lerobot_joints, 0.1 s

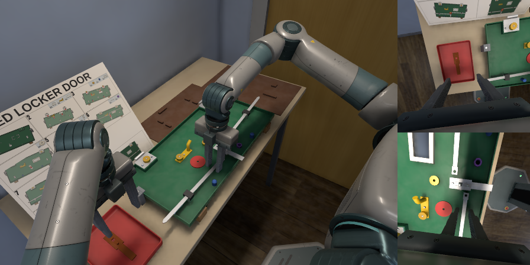R joints 107 11 -98 106 -75 76 -2, 502 69 24, -1 9 -100, -100 -7 0, 30. L joints 122 63 -104 108 108 -99 49, 525 399 127, 0 0 -100, 9 -100 0, 80. Torso joints 548. Camera 166 491 686, 50 -53 -69, -76 -65 -5
{"right_j1.pos": 106.6, "right_j2.pos": 11.3, "right_j3.pos": -98.1, "right_j4.pos": 105.5, "right_j5.pos": -75.3, "right_j6.pos": 75.8, "right_j7.pos": -1.9, "right_grip.pos": 23, "left_j1.pos": 122.4, "left_j2.pos": 62.8, "left_j3.pos": -104.4, "left_j4.pos": 107.6, "left_j5.pos": 108.2, "left_j6.pos": -99.5, "left_j7.pos": 49.5, "left_grip.pos": 62, "t1.pos": 548.4}

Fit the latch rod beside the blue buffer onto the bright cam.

{"right_j1.pos": 106.0, "right_j2.pos": 11.2, "right_j3.pos": -98.6, "right_j4.pos": 105.7, "right_j5.pos": -76.0, "right_j6.pos": 75.1, "right_j7.pos": -3.0, "right_grip.pos": 23, "left_j1.pos": 122.5, "left_j2.pos": 62.8, "left_j3.pos": -104.4, "left_j4.pos": 107.5, "left_j5.pos": 108.2, "left_j6.pos": -99.5, "left_j7.pos": 49.4, "left_grip.pos": 62, "t1.pos": 547.6}
